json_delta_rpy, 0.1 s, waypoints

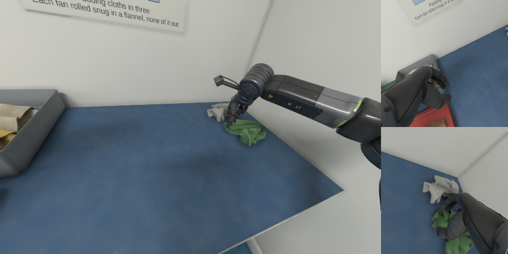R 656 -403 837, 0 0 -100, 81 -58 0, 49, tips 15 15 124, 24 78 125, 6 79 125, -10 40 66, -22 40 59. L 505 199 1001, 0 -26 -97, -100 0 0, 20, tips 15 -29 124, 24 -64 126, 7 -64 126, -10 -40 66, -22 -39 59. Base. Head -22 16. Camera 277 -35 1126, 72 -36 -59, -35 -93 14

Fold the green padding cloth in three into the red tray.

{"right": {"position": {"x": 1.0, "y": 0.0, "z": -4.4}, "rotation": {"roll": 0.0, "pitch": 0.1, "yaw": 2.6}, "thumb": {"thumb_x": 0.3, "thumb_y": -0.5, "thumb_z": -0.6}, "index": {"index_x": 0.0, "index_y": 0.1, "index_z": 0.0}, "middle": {"middle_x": -0.9, "middle_y": 0.8, "middle_z": 0.0}, "ring": {"ring_x": 0.0, "ring_y": -0.1, "ring_z": 0.0}, "little": {"little_x": 0.1, "little_y": 0.0, "little_z": -0.3}}, "left": {"position": {"x": -0.1, "y": 0.3, "z": -0.1}, "rotation": {"roll": 0.3, "pitch": 0.0, "yaw": 0.0}, "thumb": {"thumb_x": 0.0, "thumb_y": 0.5, "thumb_z": 0.0}, "index": {"index_x": 0.0, "index_y": -0.1, "index_z": 0.0}, "middle": {"middle_x": 0.0, "middle_y": -0.1, "middle_z": 0.0}, "ring": {"ring_x": -0.1, "ring_y": -0.5, "ring_z": -0.8}, "little": {"little_x": 0.7, "little_y": -0.8, "little_z": -0.8}}, "base": {"forward": 0.0, "left": -0.8, "turn_left": 0.0}, "head": {"pan": 0.4, "tilt": 0.4}}
